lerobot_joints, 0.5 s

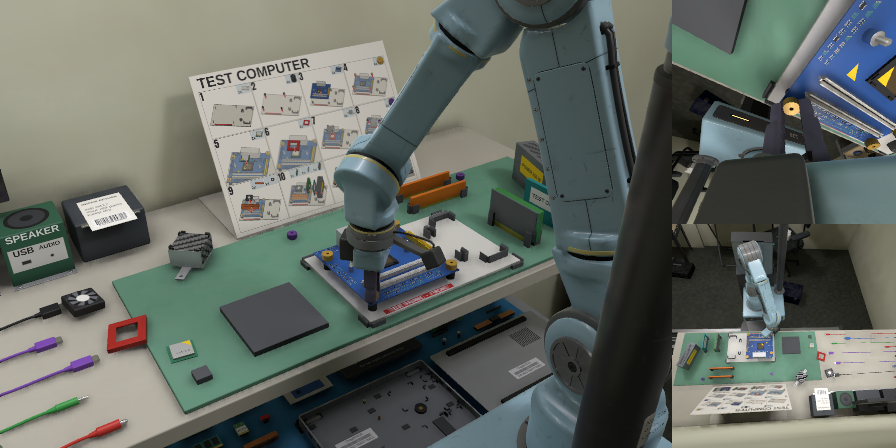R joints 3 16 23 135 -22 35 -20, 379 101 53, 0 0 -100, 67 -74 0, 16. Torso joints 464. Base. Camera -257 564 625, 73 -46 -50, -55 -84 -2
{"j1.pos": 2.6, "j2.pos": 15.9, "j3.pos": 23.4, "j4.pos": 135.5, "j5.pos": -21.8, "j6.pos": 35.3, "j7.pos": -20.1, "grip.pos": 22, "t1.pos": 463.6, "forward.pos": 0.0, "left.pos": 0.0, "turn_left.pos": 0.0}

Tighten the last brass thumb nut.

{"j1.pos": -11.1, "j2.pos": 15.7, "j3.pos": 7.6, "j4.pos": 134.0, "j5.pos": -13.6, "j6.pos": 35.3, "j7.pos": 34.6, "grip.pos": 13, "t1.pos": 463.7, "forward.pos": 0.0, "left.pos": 0.0, "turn_left.pos": 0.0}
